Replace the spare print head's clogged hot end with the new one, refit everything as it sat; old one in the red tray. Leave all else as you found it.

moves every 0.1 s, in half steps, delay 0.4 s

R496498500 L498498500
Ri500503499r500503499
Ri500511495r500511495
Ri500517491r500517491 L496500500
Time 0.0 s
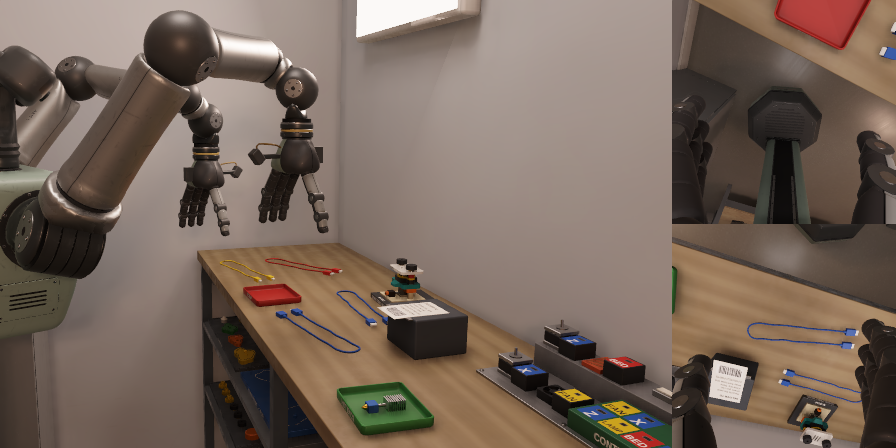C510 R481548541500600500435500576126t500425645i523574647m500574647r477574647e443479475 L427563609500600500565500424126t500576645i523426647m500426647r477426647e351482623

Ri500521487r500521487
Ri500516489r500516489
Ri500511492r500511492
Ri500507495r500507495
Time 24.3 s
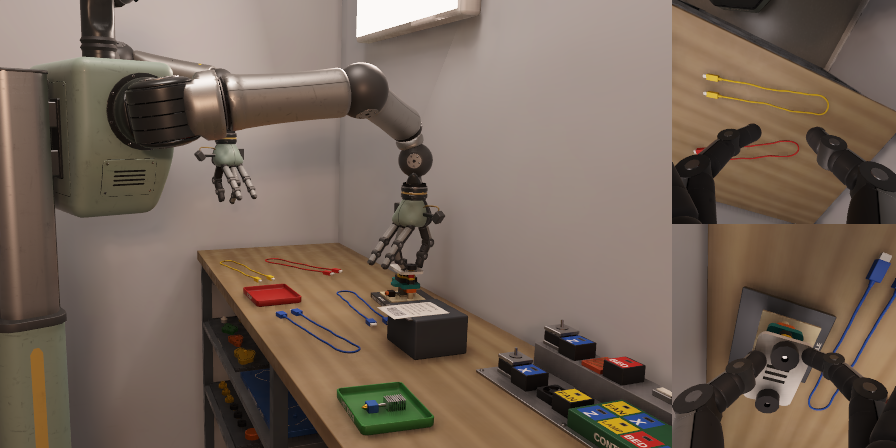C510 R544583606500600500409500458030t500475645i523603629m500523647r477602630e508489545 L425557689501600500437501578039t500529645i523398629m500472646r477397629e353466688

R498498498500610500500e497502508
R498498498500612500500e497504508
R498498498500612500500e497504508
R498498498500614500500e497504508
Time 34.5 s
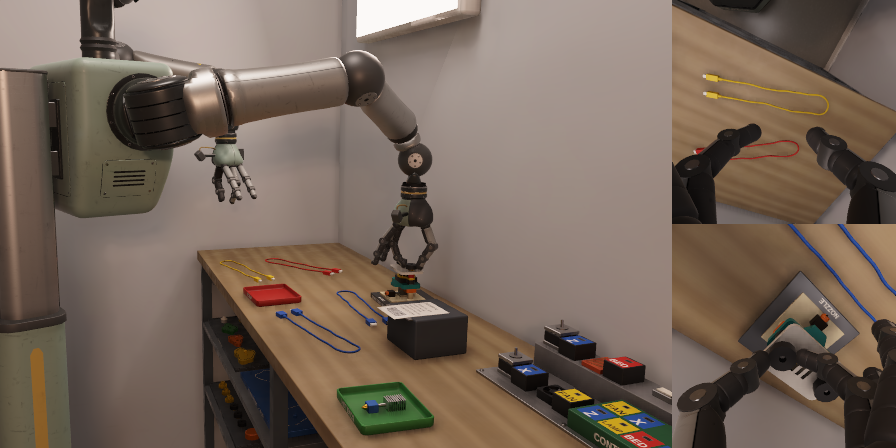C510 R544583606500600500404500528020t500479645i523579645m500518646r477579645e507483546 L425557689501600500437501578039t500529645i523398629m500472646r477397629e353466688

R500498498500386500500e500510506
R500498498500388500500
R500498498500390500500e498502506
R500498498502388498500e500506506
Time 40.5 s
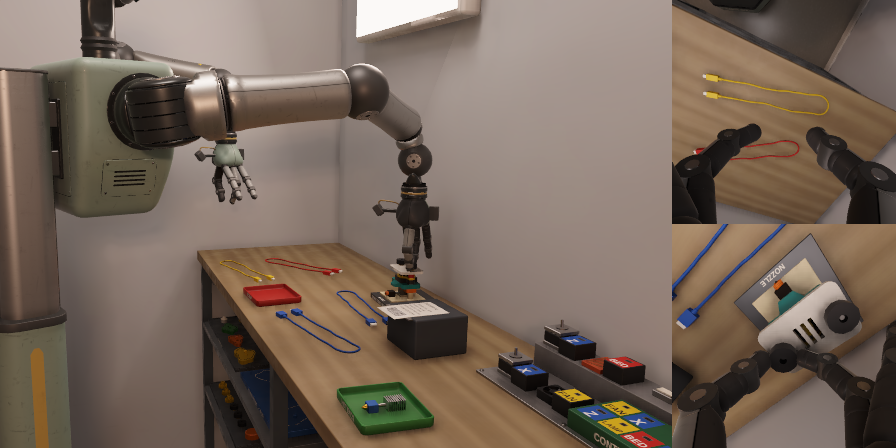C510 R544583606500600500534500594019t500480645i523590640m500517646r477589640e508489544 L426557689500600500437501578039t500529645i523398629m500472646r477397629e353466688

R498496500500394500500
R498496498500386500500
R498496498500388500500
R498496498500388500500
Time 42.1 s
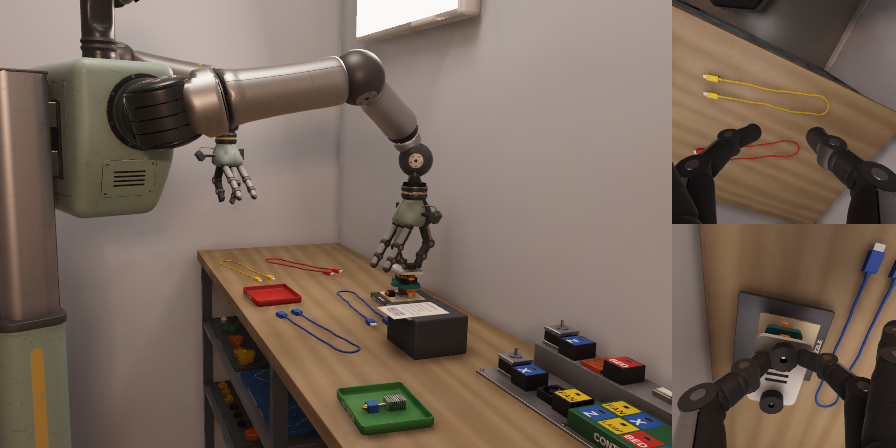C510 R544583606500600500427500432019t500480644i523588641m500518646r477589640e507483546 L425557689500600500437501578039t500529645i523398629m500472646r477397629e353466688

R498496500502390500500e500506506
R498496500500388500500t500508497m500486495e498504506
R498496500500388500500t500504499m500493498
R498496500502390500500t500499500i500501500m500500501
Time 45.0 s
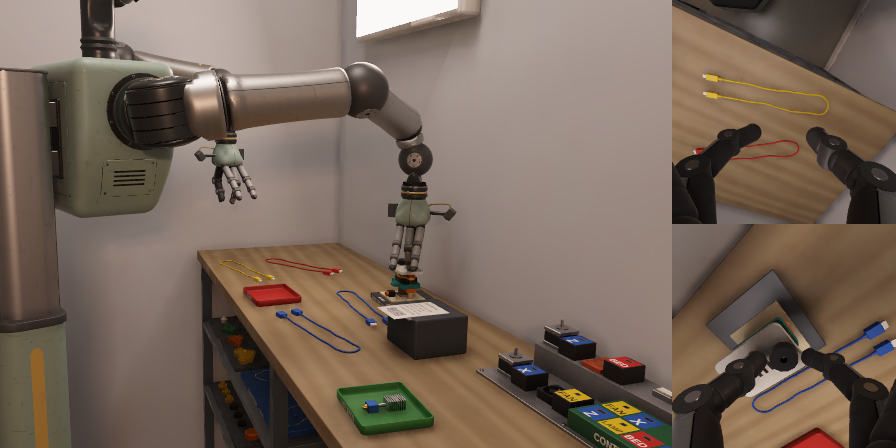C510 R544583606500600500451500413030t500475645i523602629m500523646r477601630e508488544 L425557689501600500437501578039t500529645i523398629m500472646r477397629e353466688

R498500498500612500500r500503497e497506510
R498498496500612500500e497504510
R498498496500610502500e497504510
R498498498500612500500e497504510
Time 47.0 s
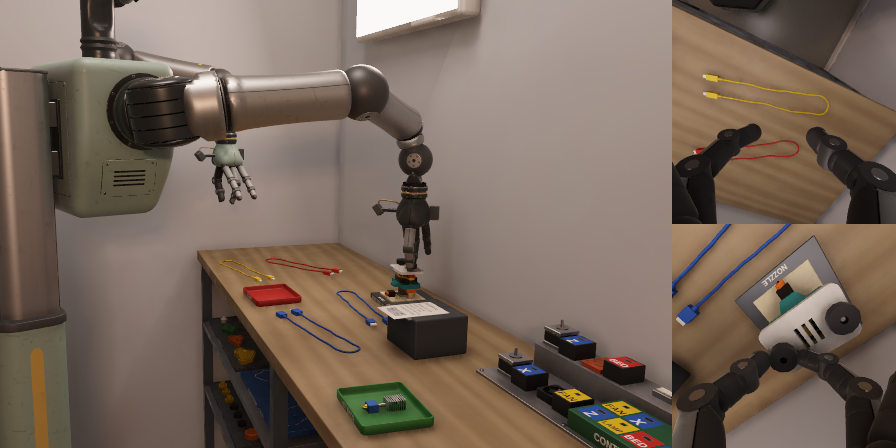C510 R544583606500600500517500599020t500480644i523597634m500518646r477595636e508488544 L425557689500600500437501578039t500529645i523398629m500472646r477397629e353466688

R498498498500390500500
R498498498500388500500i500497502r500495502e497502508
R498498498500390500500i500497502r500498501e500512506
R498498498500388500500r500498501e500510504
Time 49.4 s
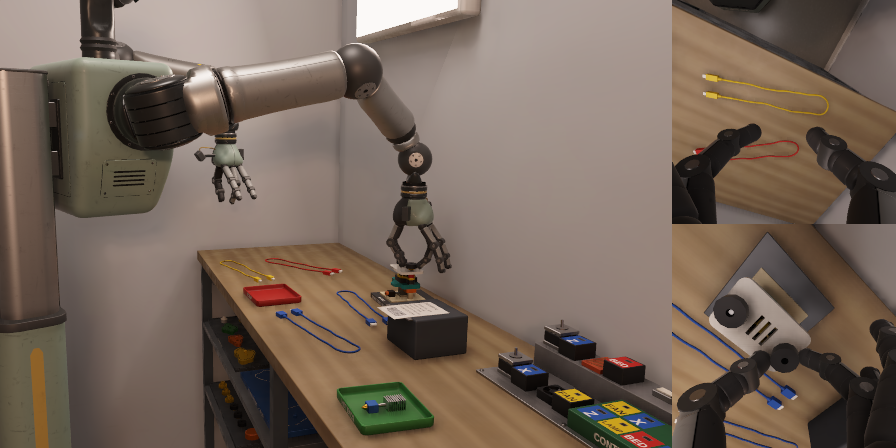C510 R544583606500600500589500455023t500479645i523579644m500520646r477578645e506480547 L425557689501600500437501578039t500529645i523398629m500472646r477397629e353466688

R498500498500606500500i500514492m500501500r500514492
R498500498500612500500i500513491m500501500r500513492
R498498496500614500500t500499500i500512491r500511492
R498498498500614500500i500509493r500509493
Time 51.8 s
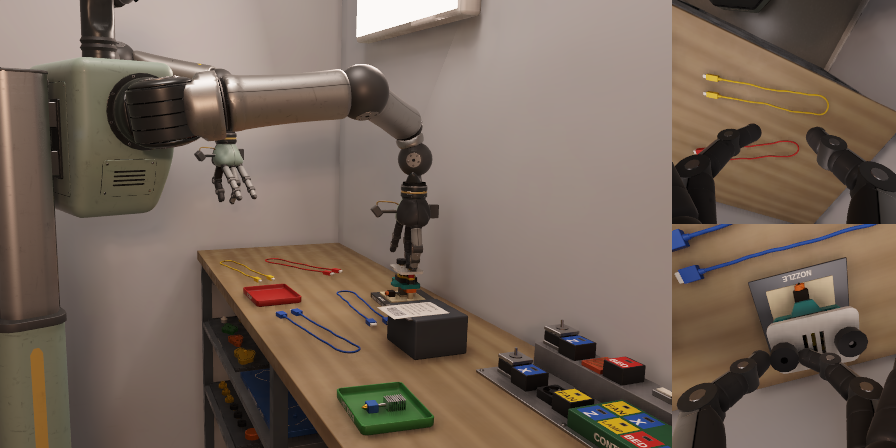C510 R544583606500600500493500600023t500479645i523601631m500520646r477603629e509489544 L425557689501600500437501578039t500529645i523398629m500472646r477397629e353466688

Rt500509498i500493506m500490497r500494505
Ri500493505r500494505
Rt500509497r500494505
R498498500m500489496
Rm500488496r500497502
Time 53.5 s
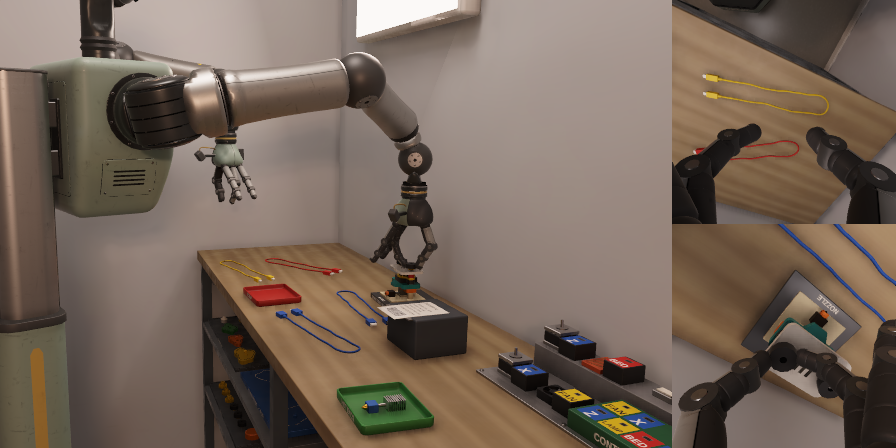C510 R544583606500600499407500537019t500480645i523586642m500517646r477587641e507483546 L425557689501600500437501578039t500529645i523398629m500472646r477397629e353466688

R498498500500388500500e497504508
R498496500500388500500e500508504
R498498498502388500500e500504504
R498498500502390500500e498500506
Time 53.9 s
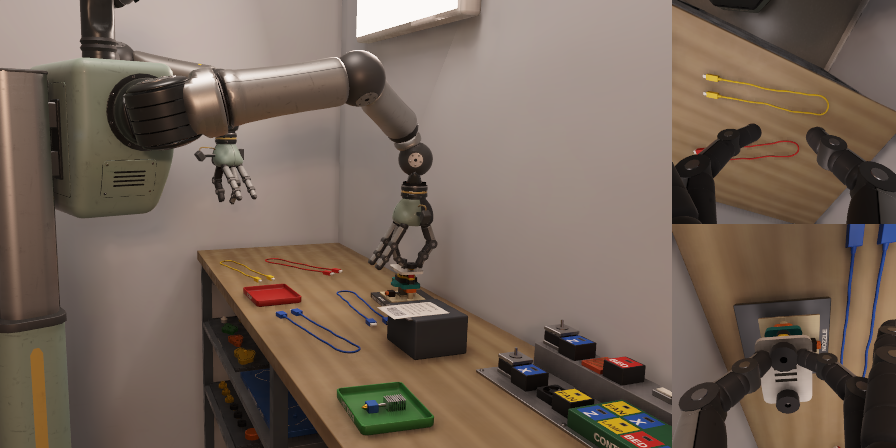C510 R544583606500600500410500455019t500481645i523586642m500517646r477587641e507483546 L425557689500600500437501578039t500529645i523398629m500472646r477397629e353466688

R498498498500388498500e500508506
R498498498500388498500e500508506
R498496498500386500500
R498494500500386500500e498502506
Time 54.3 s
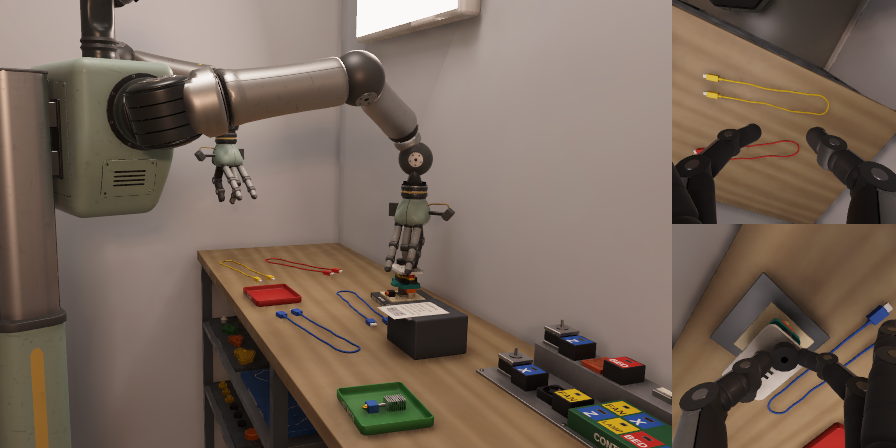C510 R544582606500600500473500404019t500481645i523586642m500518646r477587641e507483546 L426557689500600500437501578039t500529645i523398629m500472646r477397629e353466688

R498492500502386500500
R498492498502406500500t500509497m500484494
R498492498500448500500
hold
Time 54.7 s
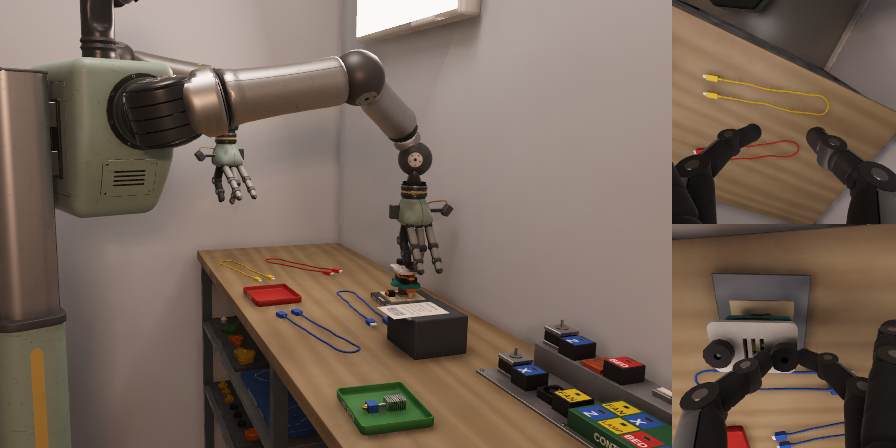C510 R544582606500600499553499415019t500481645i523586642m500518646r477587641e507483546 L425557689501600500437501578039t500529645i523398629m500472646r477397629e353466688

R498498498500498500500
hold
hold
R498486498
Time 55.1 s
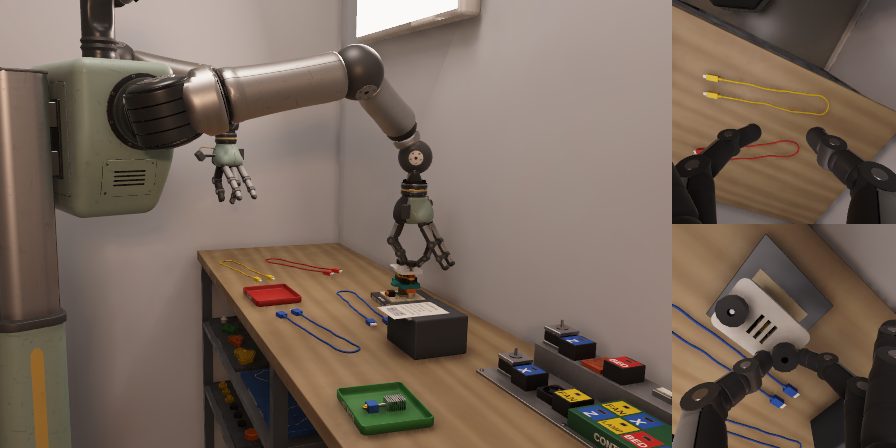C510 R544581606500600500590500455019t500481645i523586642m500518647r477587641e506480547 L425557689501600500437501578039t500529645i523398629m500472646r477397629e353466688

R496472498500504500500
R490464499500518500500
R484466501500532500500
R478476502500546500500
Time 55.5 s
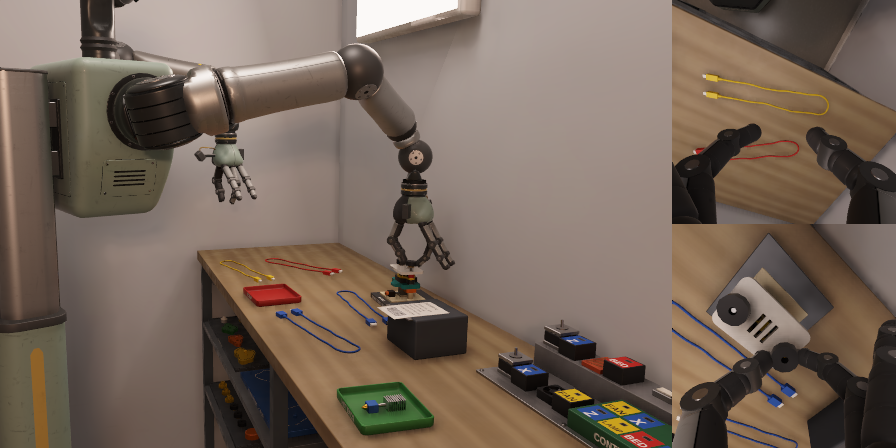C510 R544581606500600500590500456019t500481645i523586642m500518647r477587641e506480546 L425557689501600500437501578039t500529645i523398629m500472646r477397629e353466688

R472490502500558500500
R464500504500574500500
R459500507500590500500
R453500509500600500500
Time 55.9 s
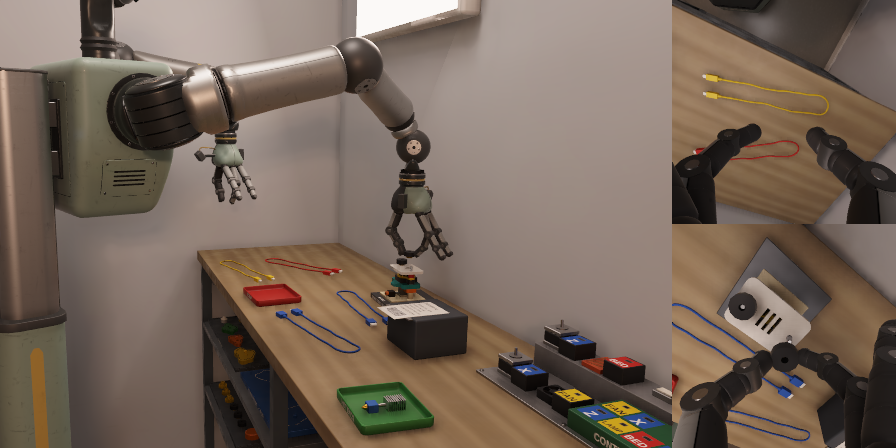C510 R542574607500600500581500441019t500481645i523586642m500518647r477587641e506477545 L425557689501600500437501578039t500529645i523398629m500472646r477397629e353466688

R453498509500600500500e500504504
R451498511500602500500e493488510
R453498509500602500500e493488510
R451498509500602502500e495496510
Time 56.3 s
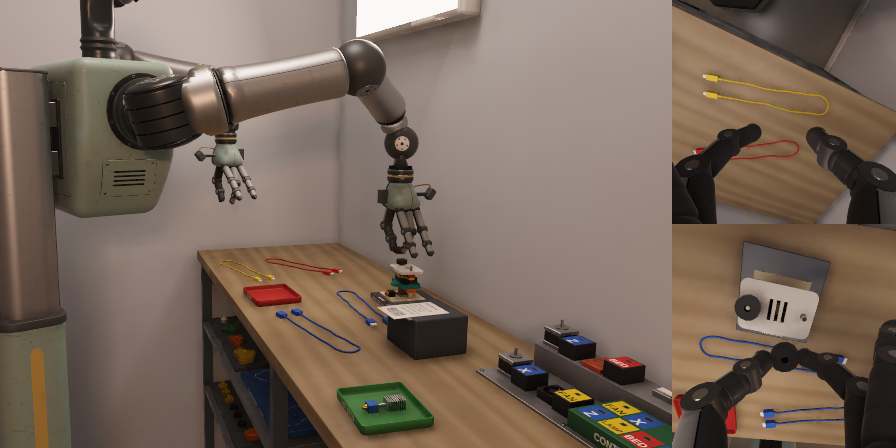C510 R534574609500600500534500406019t500481645i523586642m500518647r477587641e508481542 L425557689501600500437501578039t500529645i523398629m500472646r477397629e353466688

R453498509500602502500e497502510
R453500509500602500500e495498514
R453500509500604500500e493494514
R453498509500604500500e495500514
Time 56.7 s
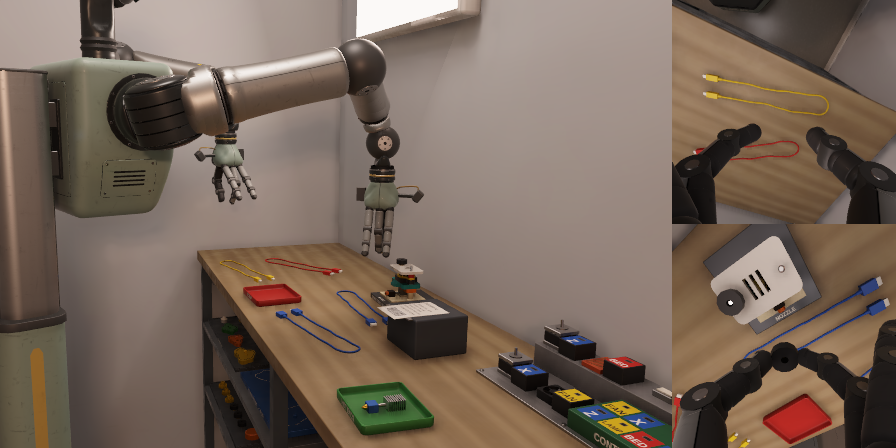C510 R524574611500600500460500408019t500481645i523586642m500518647r477587641e507478543 L425557689501600500437501578039t500529645i523398629m500472646r477397629e353466688

R451498509500604500500e495498514
R453500509500602500500e493496518
R453500509500602500500e493498516
R453498509500602500500e493500516
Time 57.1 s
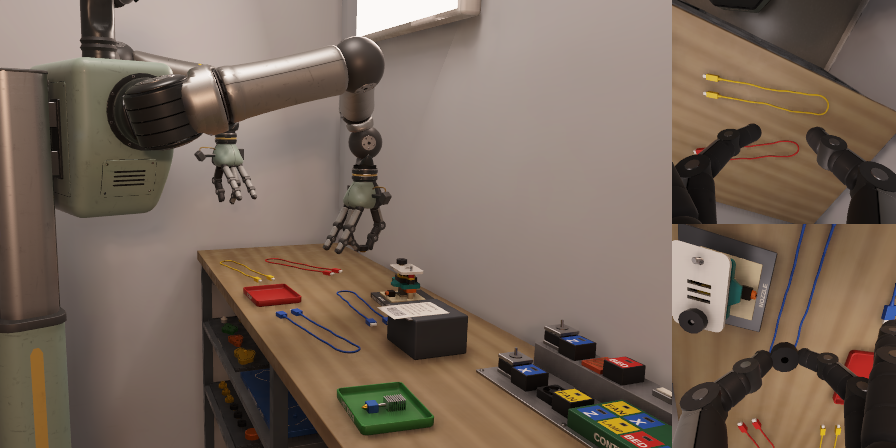C510 R514574614500600500408500461019t500481645i523586642m500518647r477587641e506477545 L425557689500600500437501578039t500529645i523398629m500472646r477397629e353466688

R455498507500598500500e493498516
R464498506500582502500m500483493e491492517
R470500506502570502500e495500514
R476514502502554500500
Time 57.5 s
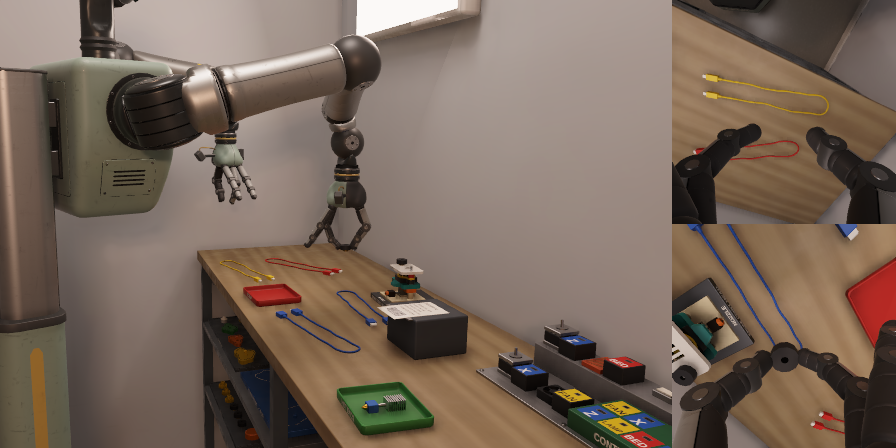C510 R504574617500600500407500536019t500481645i523587642m500518647r477587641e505476547 L425557689500600500437501578039t500529645i523398629m500472646r477397629e353466688

R482532501500540500500
R490548499500522500500
R496562498500508500500
R500578498
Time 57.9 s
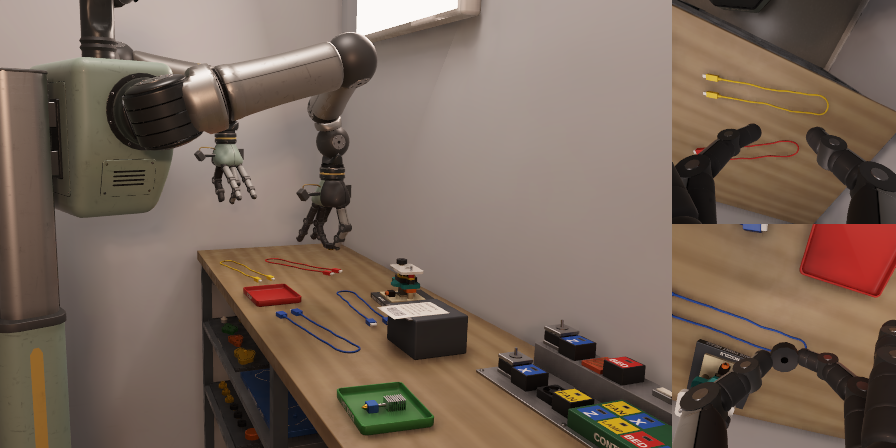C510 R496574619500600500441500581019t500481645i523587642m500518646r477587641e504477550 L425557690501600500437501578039t500529645i523398629m500472646r477397629e353466688

R500588498
R498580498
R498564496t500507497i500502499m500488495r500501499
R500542498t500502499i500501500m500496499r500501500
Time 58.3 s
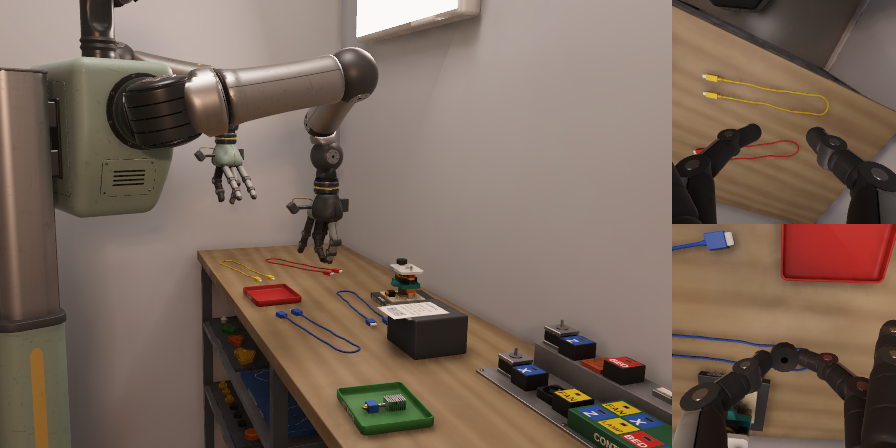C510 R495586619500600499453500588019t500481645i523587642m500518646r477587641e505486553 L425557690501600500437501578039t500529645i523398629m500472646r477397629e353466688

R498528496t500499500m500501500
R500514496r500501499
Rm500501500
R500498498t500499500r500499501
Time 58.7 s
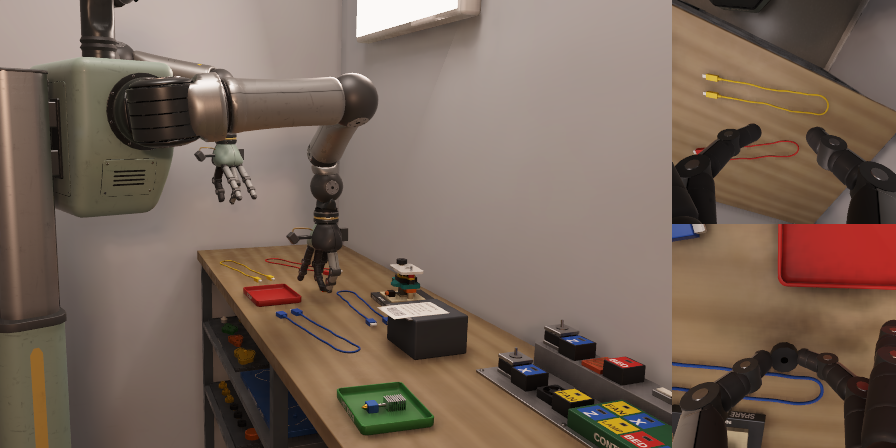C510 R495602619500600499453501588019t500481645i523587641m500518646r477586642e505495555 L425557690501600500437501578039t500529645i523398629m500472646r477397629e353466688

Rt500496500m500503500
Rt500492500i500507496m500507500r500506496
Ri500506496m500506500r500511492
Rt500496500i500510492r500509494
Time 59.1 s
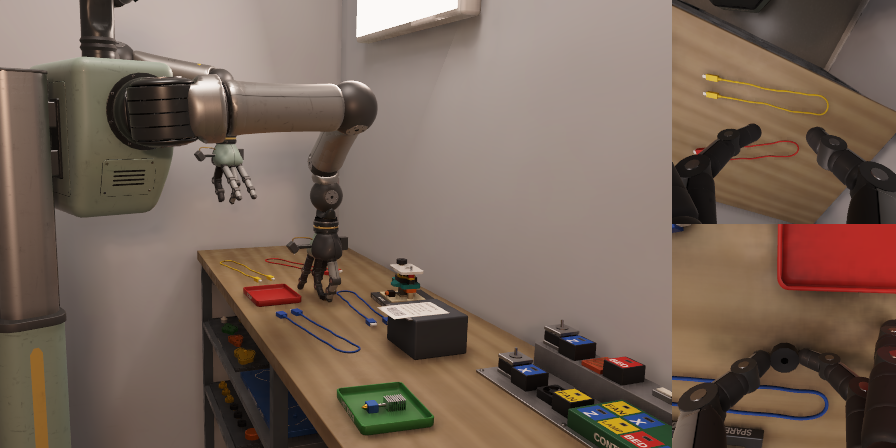C510 R495605619500600500453500588023t500480645i523586642m500520647r477587641e505496555 L425557689501600500437501578039t500529645i523398629m500472646r477397629e353466688

Ri500508494m500501500r500505496
R500498496i500508494r500505496
Ri500507494r500507494
hold
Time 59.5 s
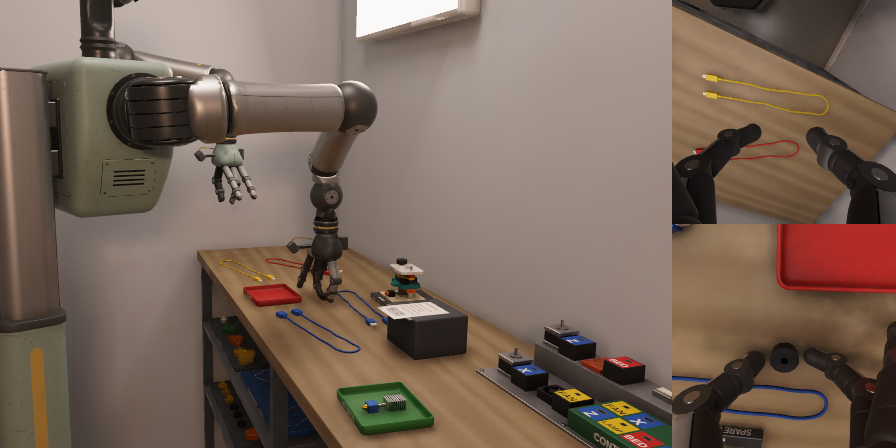C510 R495605619500600500453500588035t500473645i523592638m500526647r477594636e505496555 L425557690501600500437501578039t500529645i523398629m500472646r477397629e353466688

Ri500503497
Ri500504496r500503497
Ri500504496
R500492498i500503498r500504497
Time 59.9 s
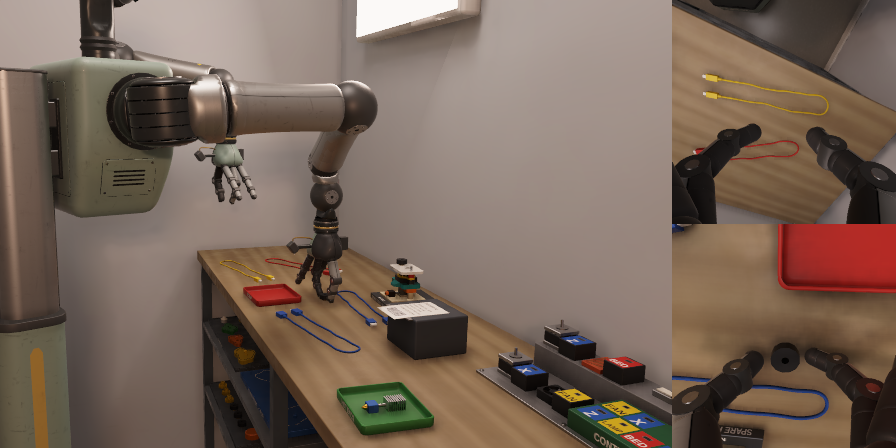C510 R495605619500600500453500588036t500473645i523599632m500526647r477600632e505496555 L425557690501600500437501578039t500529645i523398629m500472646r477397629e353466688

R500480498
R500460496i500503497r500502498
R498440496
R498426498
R500418498500502500500
R508420497500506500500t500498500m500502500
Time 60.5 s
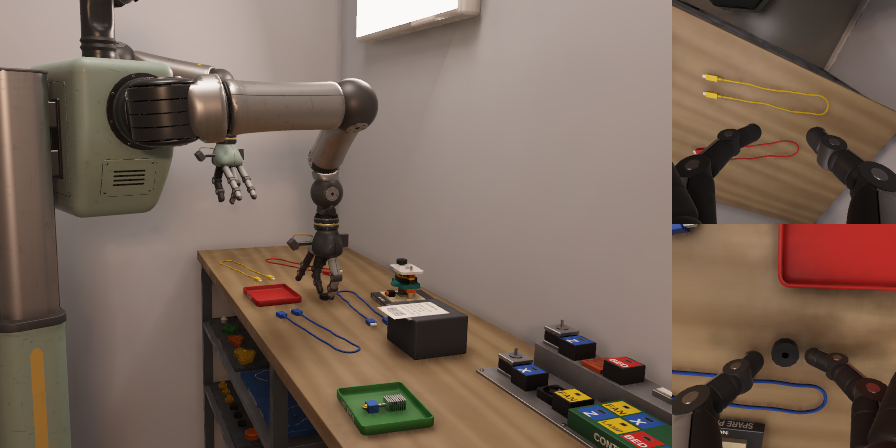C510 R495601619500600500453500588036t500473645i523601630m500526647r477603629e505494554 L425557690501600500437501578039t500529645i523398629m500472646r477397629e353466688

R518426497500512500500e495454492
R536442498500520500500t500498500e490452497
R556462502500532500500e492468499
R574480501500542500500e496492504
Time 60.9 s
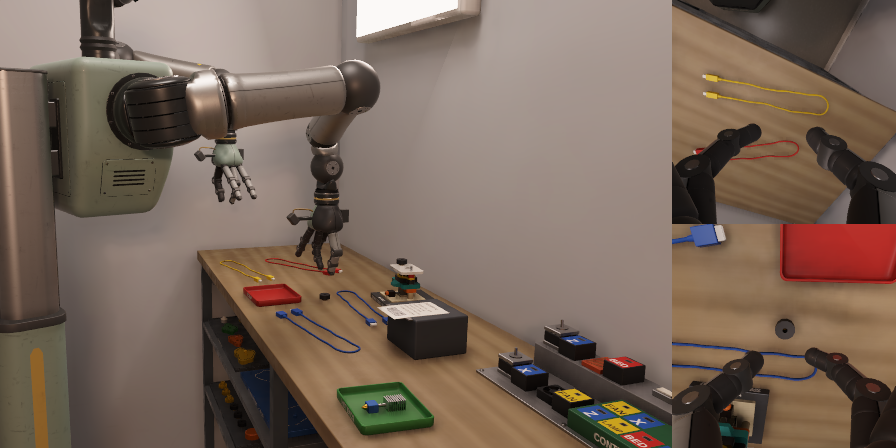C510 R495584619500600500455500589036t500472645i523603629m500526647r477602629e505485551 L425557689501600500437501578039t500529645i523398629m500472646r477397629e353466688

R588492502500550500500
R602496503500558500500
R608498503500562500500
R602498503500560500500
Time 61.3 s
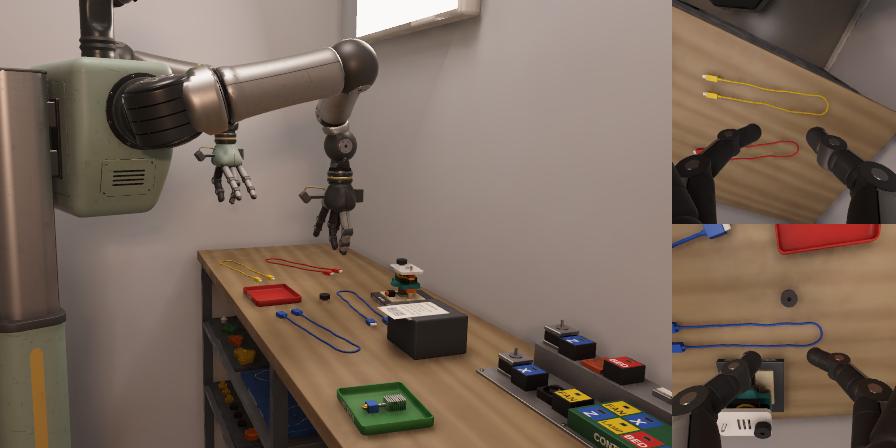C510 R507575619500600500476500597039t500471645i523603629m500528647r477602629e504478549 L425557689501600500437501578039t500529645i523398629m500472646r477397629e353466688

R584500502500550498500
R566500501500538498500
R544498499500526498500
R524498500500514498500
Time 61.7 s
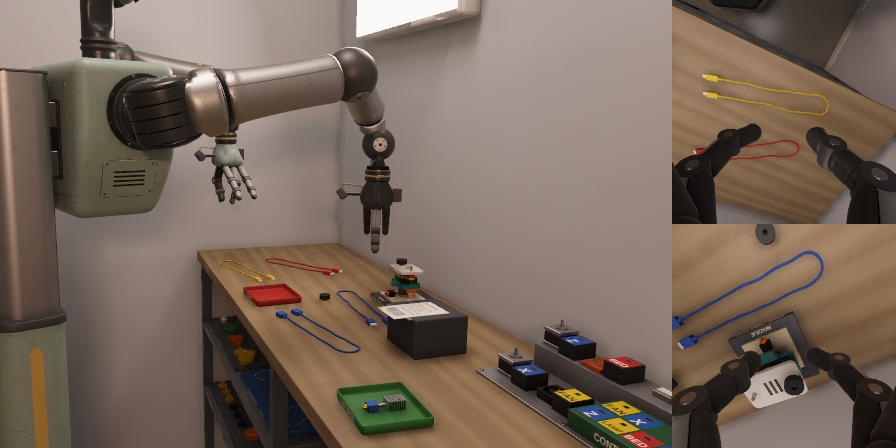C510 R529575620499600500520500598040t500471645i523603629m500528647r477602629e503483554 L426557689501600500437501578039t500529645i523398629m500472646r477397629e353466688

R508498497
R500498496502502500500
R498498496
R498500496500500500500
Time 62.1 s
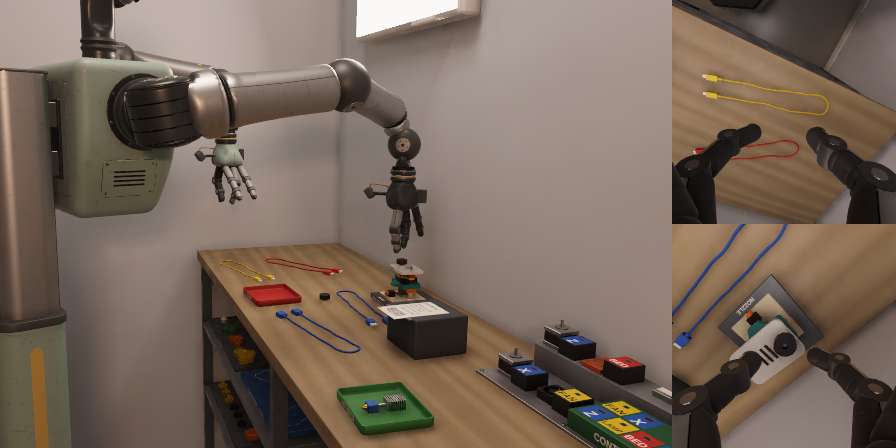C510 R540575621500600499540501592040t500471645i523603629m500528647r477602629e501486560 L425557690501600500437501578039t500529645i523398629m500472646r477397629e353466688

hold
hold
R496506496500502500500t500503500m500496500
R496516494500506500500t500503499i500499501m500495499r500499501
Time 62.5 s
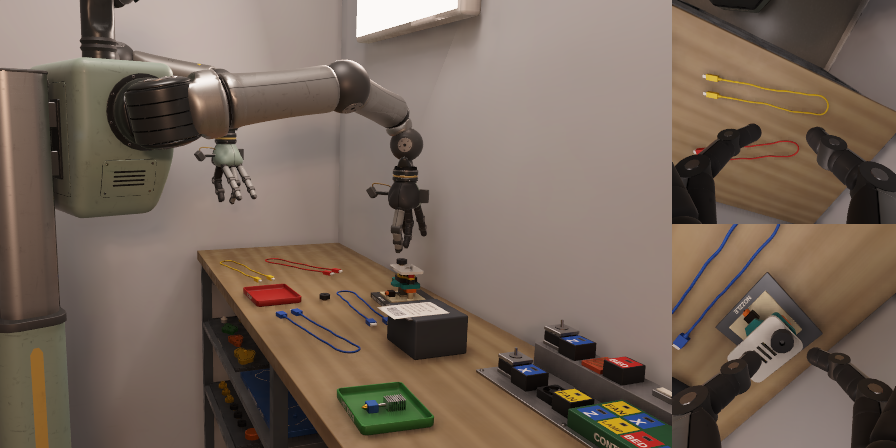C510 R541575621500600500541500591040t500471645i523603629m500528647r477602629e501486560 L425557689501600500437501578039t500529645i523398629m500472646r477397629e353466688

R496526494500506500500t500501500i500500501m500499500r500501500
R496530496500506500500t500503500m500497500
R498528498t500504500m500496500
R498520498t500505500
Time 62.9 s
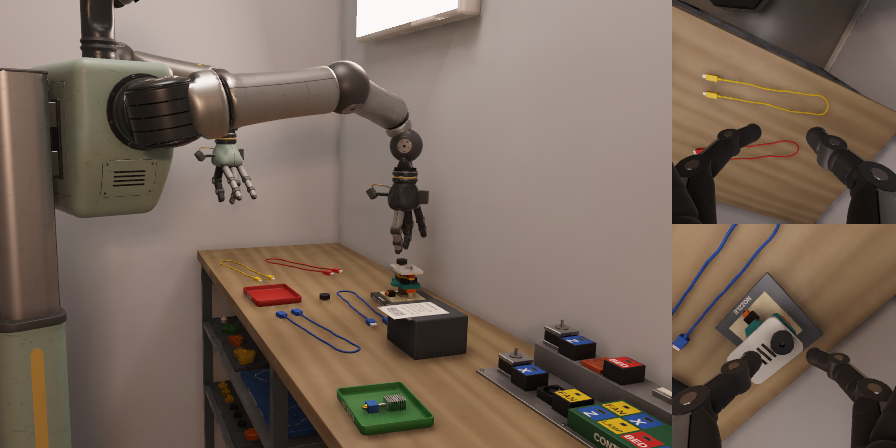C510 R540577621500600500543500590035t500472645i523602629m500525646r477602629e501488560 L425557690501600500437501578039t500529645i523398629m500472646r477397629e353466688

R498510496t500505500i500501499m500495500
Rt500505500m500496500
R498498496t500504500m500496500
Rt500502499i500501499m500496499r500500499
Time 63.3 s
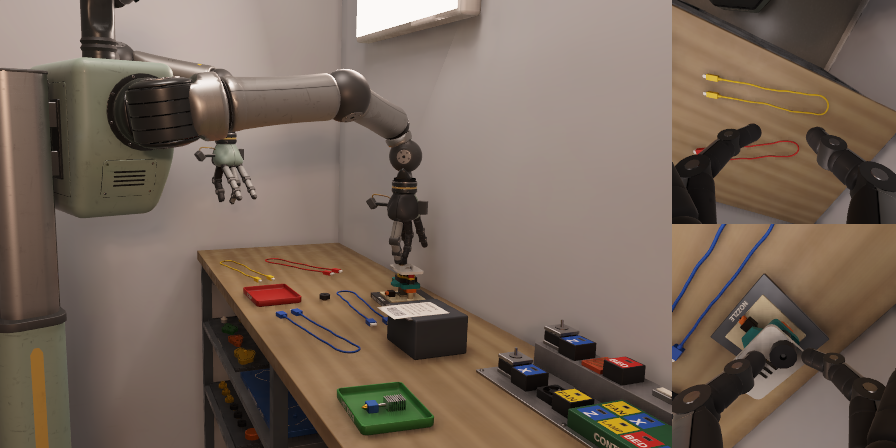C510 R540583621500600499545501589028t500476645i523601631m500522646r477602630e501491560 L425557690501600500437501578039t500529645i523398629m500472646r477397629e353466688

Rt500506497i500498501m500490496r500497502
Rt500509496i500495504m500485494r500494505
R498498496500492500500i500493505r500494505
R498498496502454500500t500510497i500495504m500486495r500495504e493488508
R498498496502412498500i500497502r500496503
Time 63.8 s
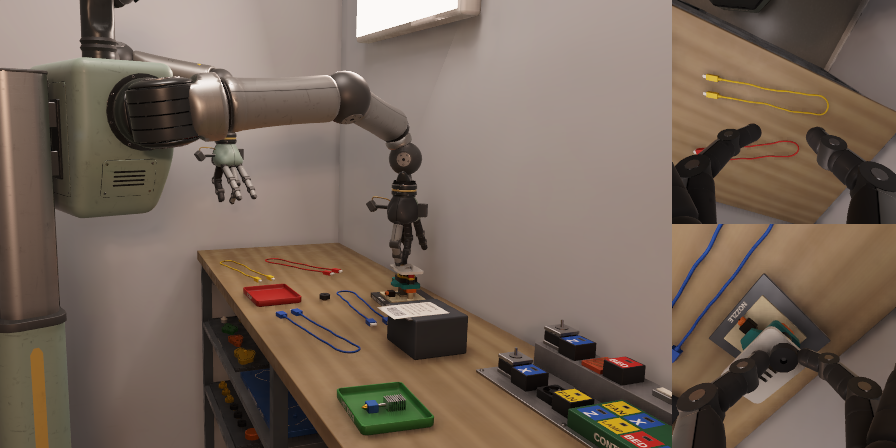C510 R540583621500600499545501589023t500478645i523601631m500519646r477600631e502492560 L425557689501600500437501578039t500529645i523398629m500472646r477397629e353466688

R496496496500390498500i500499501
R498498496500390500500
R498498498500390500500i500498501m500486495r500498501e493500512
R498498498500390500500e497510508
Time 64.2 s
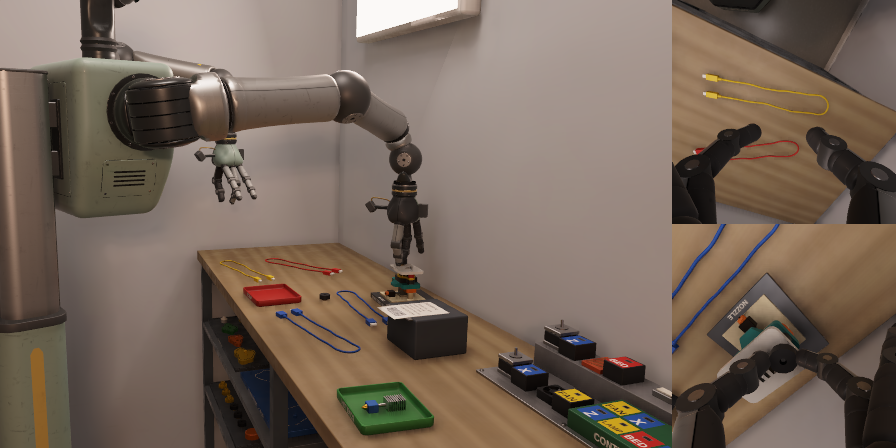C510 R540584621500600500523500597020t500479644i523590639m500517646r477592638e501488560 L425557690501600500437501578039t500529645i523398629m500472646r477397629e353466688

R498498496500390500500
R498498496500386500500i500497502r500497502e495502508
R498498498500390500500e498508506
R498498498500388500500e497510508
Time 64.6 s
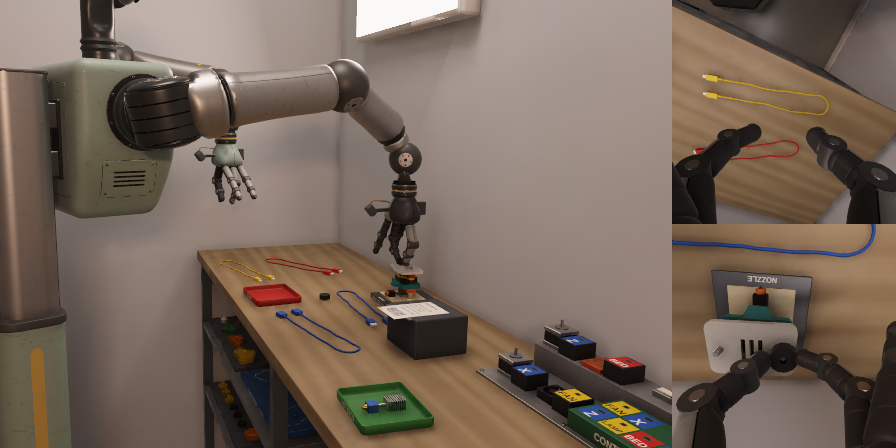C510 R540583621500600500444500583019t500480644i523588640m500517646r477589640e501487560 L425557689501600500437501578039t500529645i523398629m500472646r477397629e353466688

R498498498500390500500e495506510
R498498498500386500500i500500499r500500499e495508510
R498496498500388500500
R498498498502390500500i500499500r500499500e498504506
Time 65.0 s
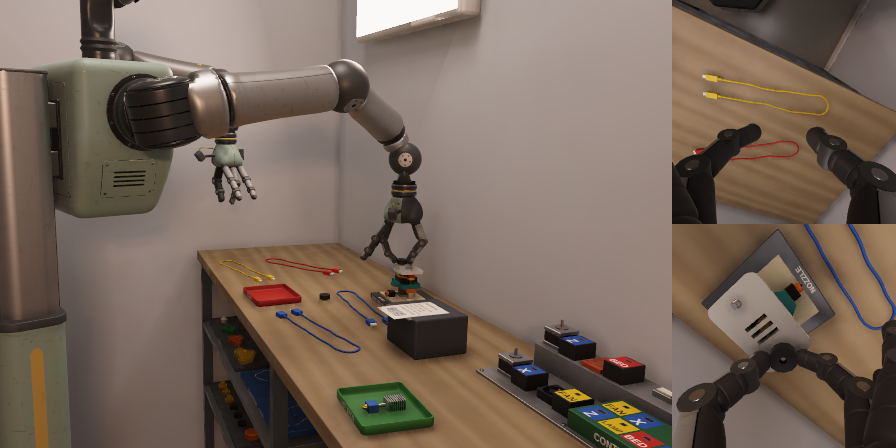C510 R540583621500600500401500514019t500480644i523586642m500517646r477586642e501486560 L425557689501600500437501578039t500529645i523398629m500472646r477397629e353466688

R498498498502388500500i500495502r500495502e500506502
R498498496500388500500i500494503r500494503e498508506
R498498498500388498500e495506510
R498498498500388500500i500497502r500496502e498506506
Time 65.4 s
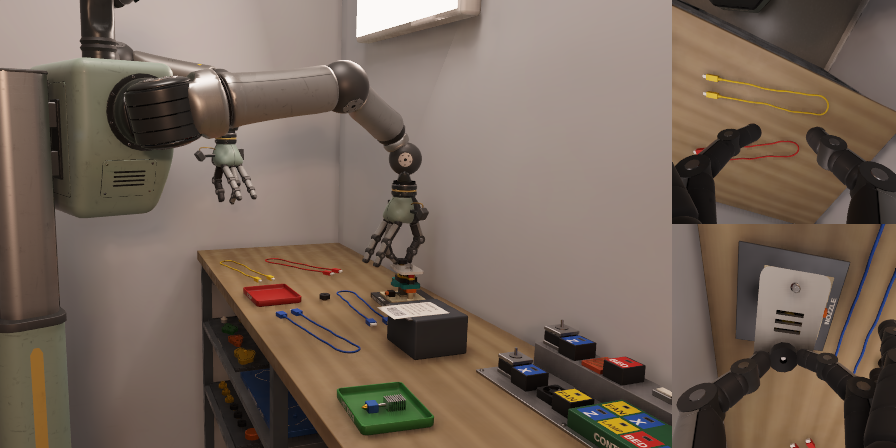C510 R540583620500600499424500436019t500480644i523585642m500517646r477585642e501486560 L425557689501600500437501578039t500529645i523398629m500472646r477397629e353466688

R498498498500390500500e495506510
R498498498500388500500t500506498i500499500m500489496r500499501e495506510
R498498498502390500500t500502499i500500499m500496499r500501500e498504506
R498498498502394500500t500499500i500501499m500501500r500502499
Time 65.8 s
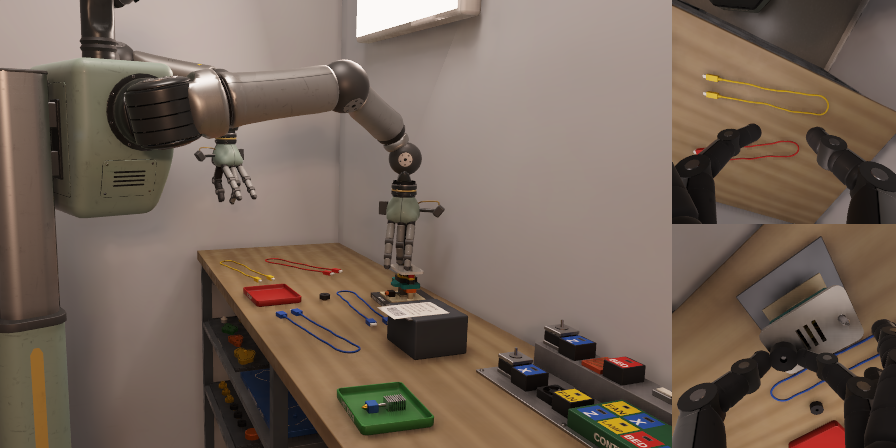C510 R540583620500600500496500400019t500481644i523579644m500518646r477580644e501486560 L425557689501600500437501578039t500529645i523398629m500472646r477397629e353466688

R498498498500432500500r500501499
R498498498500476500500t500499500
Rt500499500m500500499
Rt500497500m500502500
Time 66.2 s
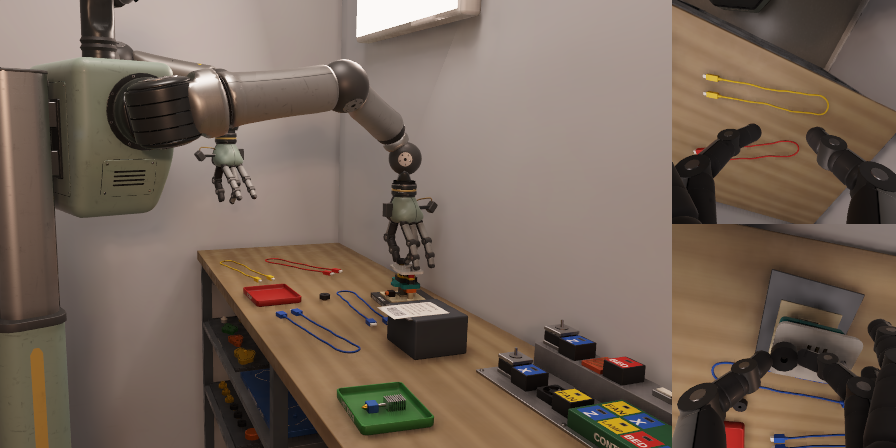C510 R540583621500600500571500429020t500480644i523578645m500519646r477579645e501485560 L425557689501600500437501578039t500529645i523398629m500472646r477397629e353466688

R498498496500508500500
R498498496500546500500m500501500
R498498496500588500500i500507497m500501500r500507497
R498500496500608500500t500498500i500515492m500501500r500514492
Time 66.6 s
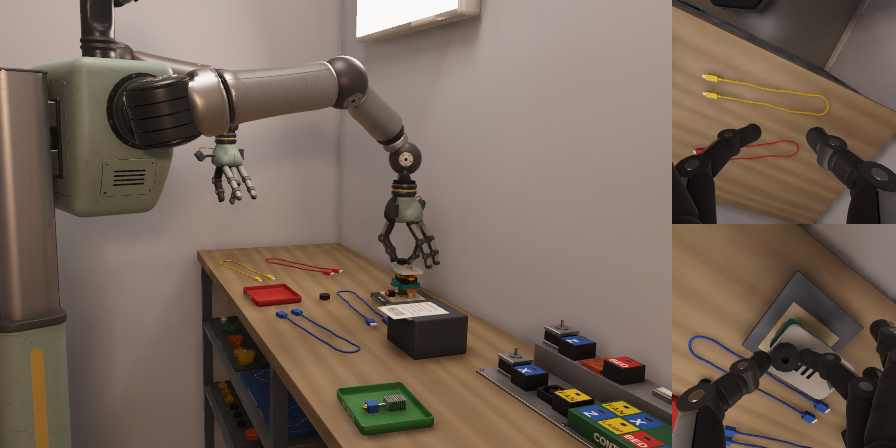C510 R540583621500600500584500445023t500479644i523579644m500521646r477580644e500485561 L425557690501600500437501578039t500529645i523398629m500472646r477397629e353466688

R498500496500612500500i500515491m500501500r500514492
R498498496500612500500i500510493r500510493
R498498496500610500500i500508494m500501500r500508494
R498500496500612500500i500507495e493510512
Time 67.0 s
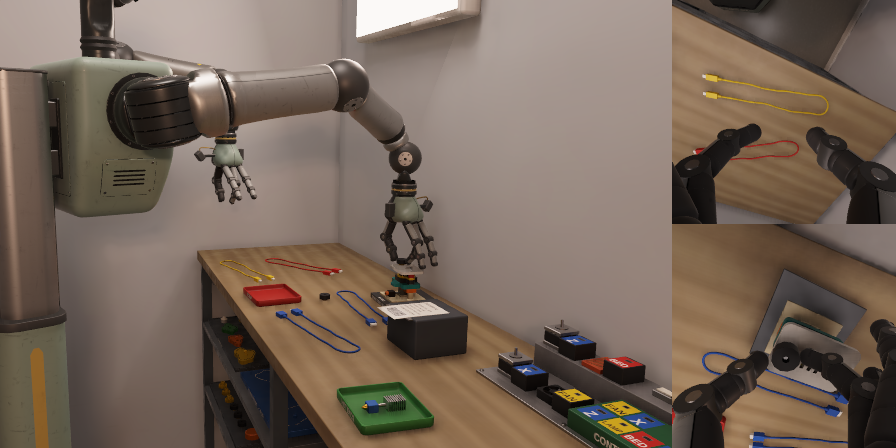C510 R540583621500600500552500415027t500477644i523583643m500522646r477584643e501488560 L425557690501600500437501578039t500529645i523398629m500472646r477397629e353466688

R498500496500614500500t500500501i500506495r500503497
R496498498500612500500r500504497e495502508
R498498496500610500500i500502498r500507494e493502512
R498496496500610500500i500504496e493502512
